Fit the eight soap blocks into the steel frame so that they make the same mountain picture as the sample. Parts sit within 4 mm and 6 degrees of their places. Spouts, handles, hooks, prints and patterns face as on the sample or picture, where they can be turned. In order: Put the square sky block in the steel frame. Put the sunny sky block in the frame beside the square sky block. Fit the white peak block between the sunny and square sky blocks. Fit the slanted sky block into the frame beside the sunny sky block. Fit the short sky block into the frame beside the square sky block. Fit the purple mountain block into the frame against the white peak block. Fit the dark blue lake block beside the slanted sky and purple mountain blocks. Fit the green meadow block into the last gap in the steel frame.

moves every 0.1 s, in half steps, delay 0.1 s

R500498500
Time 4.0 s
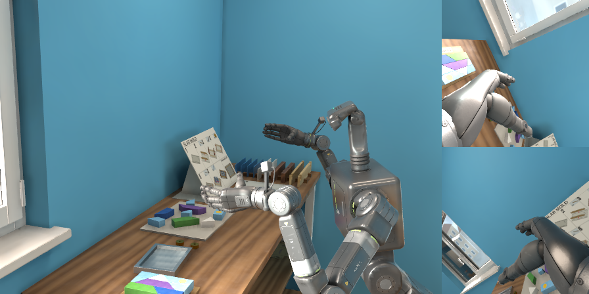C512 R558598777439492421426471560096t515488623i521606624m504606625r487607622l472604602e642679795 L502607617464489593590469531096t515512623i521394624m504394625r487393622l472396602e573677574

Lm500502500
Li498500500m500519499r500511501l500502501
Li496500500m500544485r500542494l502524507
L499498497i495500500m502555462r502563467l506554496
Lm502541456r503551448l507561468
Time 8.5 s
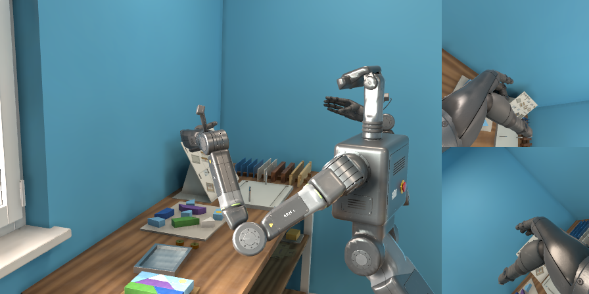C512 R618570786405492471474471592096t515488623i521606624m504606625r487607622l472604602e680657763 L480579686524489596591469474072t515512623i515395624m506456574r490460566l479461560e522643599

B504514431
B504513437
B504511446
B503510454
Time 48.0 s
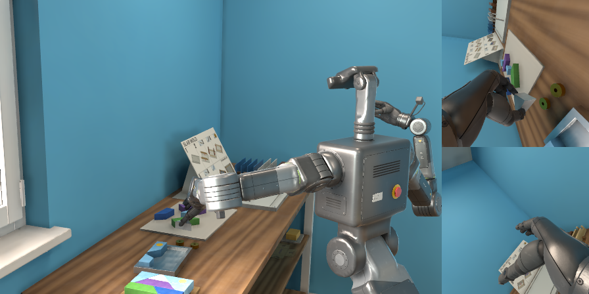C512 R646570776400492499502471596096t515488623i521606624m504606625r487607622l472604602e700657734 L469662683441578522465499406019t515477624i515431625m507455563r490458556l478458551e502601578

L469498455502432501500
L467496454502430501500
L467498454500428500500
L467498454500430500500
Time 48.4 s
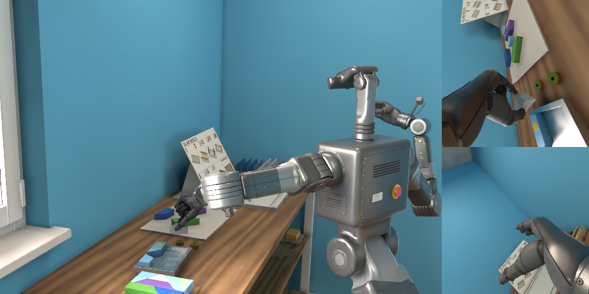C512 R646570776400492499502471596096t515488623i521606624m504606625r487607622l472604602e700657734 L464662672438578495508500400019t515477624i515431625m507455563r490458556l478458551e503600577

L467500454499430502500
L466500451499430502500
L466500451498430499500
L464500451498430499500e479522535
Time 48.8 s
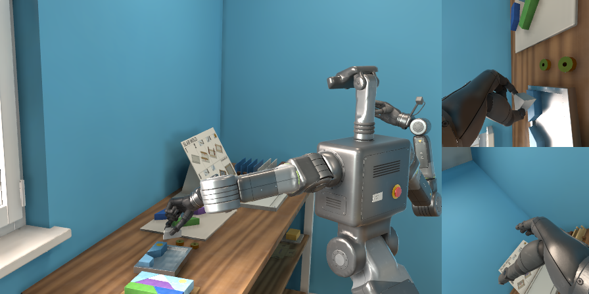C512 R646570776400492499502471596096t515488623i521606624m504606625r487607622l472604602e700657734 L458662662446578467552501415019t515477624i515431625m507455563r490458556l478458551e500604581

L464502451498430499500
L463504452498430499500
L467510454498436499500
L471514460498444499500
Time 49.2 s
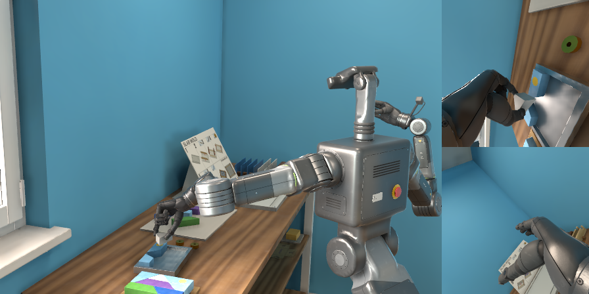C512 R646570776400492499502471596096t515488623i521606624m504606625r487607622l472604602e700657734 L452662651467578447585500448019t515477624i515431625m507455563r490458556l478458551e497609587

L478520469500458500500
L484526480500472500500
L491520490499486502500
hold
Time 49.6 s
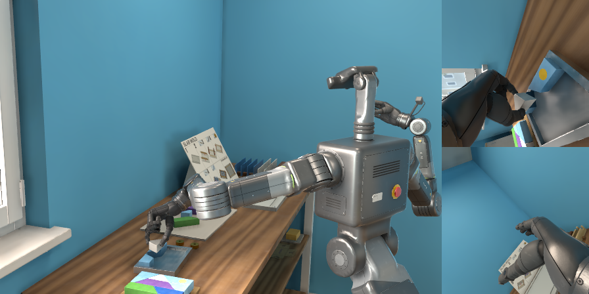C512 R646570776400492499502471596096t515488623i521606624m504606625r487607622l472604602e700657734 L448666644485578439597500476019t515477624i515431625m507455563r490458556l478458551e495612591

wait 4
L498498504
hold
hold
L501500503
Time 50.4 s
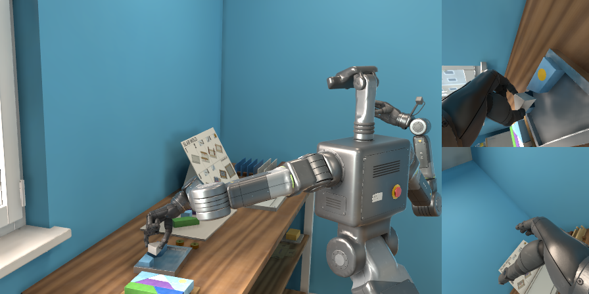C512 R646570776400492499502471596096t515488623i521606624m504606625r487607622l472604602e700657734 L448667644486578439598500478019t515477624i515431625m507455563r490458556l478458551e494613592

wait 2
L498510504500498500500
L498520506
L494524504
L490520502502500501500
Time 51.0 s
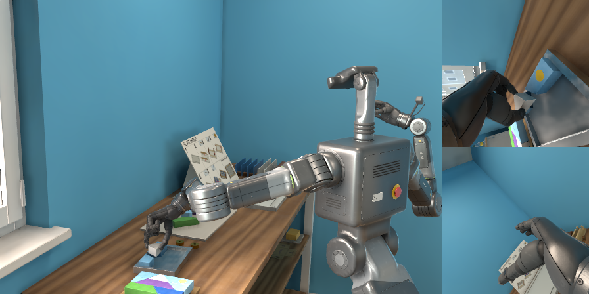C512 R646570776400492499502471596096t515488623i521606624m504606625r487607622l472604602e700657734 L448669644486578439598500479019t515477624i515431625m507455563r490458556l478458551e494614593

L491516501
L493516501
L496516500
L497516501
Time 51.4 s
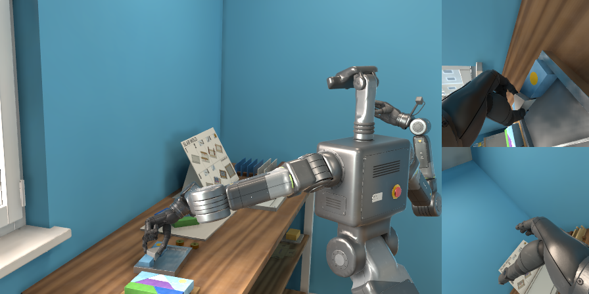C512 R646570776400492499502471596096t515488623i521606624m504606625r487607622l472604602e700657734 L446673644486578439598501479019t515477624i515431625m507455563r490458556l478458551e494615594

L499512502
L499508502
hold
L499500502
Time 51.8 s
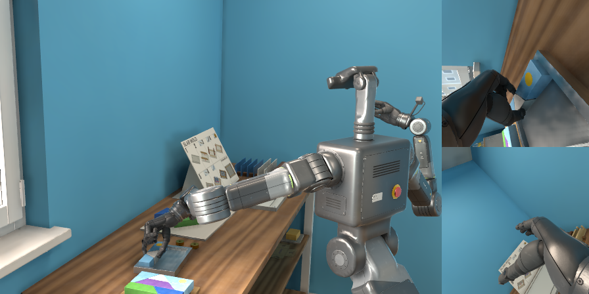C512 R646570776400492499502471596096t515488623i521606624m504606625r487607622l472604602e700657734 L446676644486578439598501479019t515477624i515431625m507455563r490458556l478458551e494616594

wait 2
Lt501492499i501507499
L499498502t500499500i500500501
L499496502t500501500i500499500
Lt500502500i500499500
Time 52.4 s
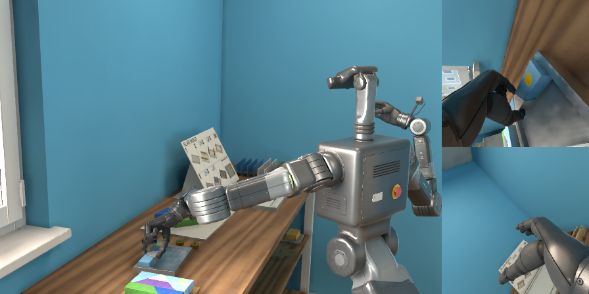C512 R646570776400492499502471596096t515488623i521606624m504606625r487607622l472604602e700657734 L446676644486578439598501479020t515478625i515430626m507455563r490458556l478458551e494616594

L500496500t500502500i500499499
L499492502t500503500i500498500
L500470506501500498500t500506500i500493500m500501504r500500503l500502503
L501450518503498497500t500505500m500502507r500501504l500501503
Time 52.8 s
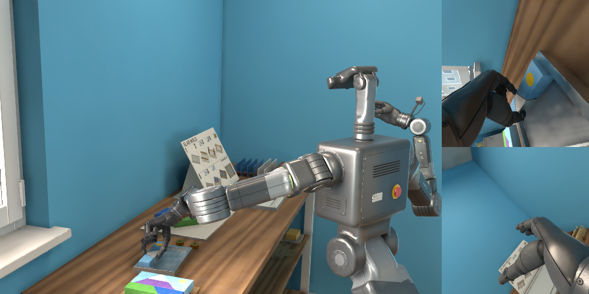C512 R646570776400492499502471596096t515488623i521606624m504606625r487607622l472604602e700657734 L446674645486578439598501479024t515481625i515428626m507455563r490458556l478458551e494616594

L507448551512496498500t500503500m500502508r500502508l501502506
L514460586520494498500m500500506l501500504
L518476609526494496500m500499504l500500503
L516486617528494494500r500500502l500500502
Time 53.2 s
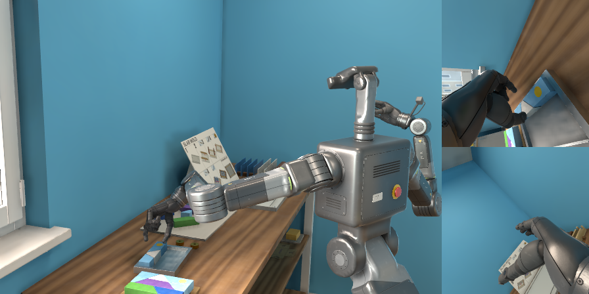C512 R646570776400492499502471596096t515488623i521606624m504606625r487607622l472604602e700657734 L448666656489584447598501481030t515485625i515422626m507457572r490460564l479460557e492616598

L517494620528494494500r500500502e485524578
L518498618528492494500m499500501e489520580
L519496616530492495500l500501501
L520498619530492495500m500500501
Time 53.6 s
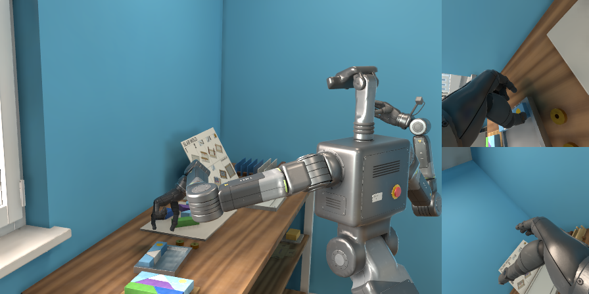C512 R646570777400492499502472596096t515488623i521606624m504606625r487607622l472604602e700657734 L452665680495593463599500486031t515485625i515422626m506456574r490460566l478460558e489621613

L520498619531494498500
L518498618529494497500l501500501
L518498618531492498500
L519498616529492497500
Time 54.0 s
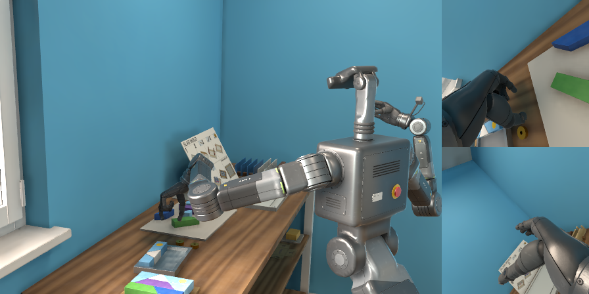C512 R646570777400492499502472596096t515488623i521606624m504606625r487607622l472604602e700657734 L456665704499598482600500491031t515485625i515422626m506456574r490460566l479461559e490626629

L522500615530492500500
L521498617530494500500e518508577
L521500617530494500500
L519498616530494500500
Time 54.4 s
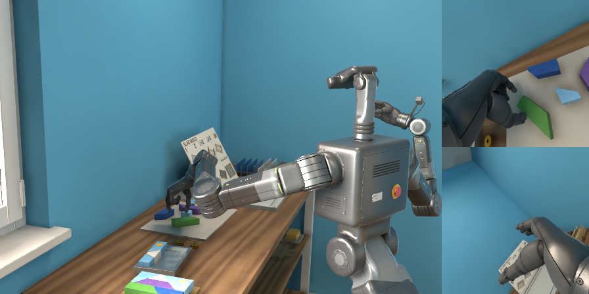C512 R646570777400492499502472596096t515488623i521606624m504606625r487607622l472604602e700657734 L460665727500600502600500496031t515485625i515422626m506456574r490460566l479461560e493629645

L520500614530492500500
L520500614530492500500
L522504615530494500500
L520506614530494502500
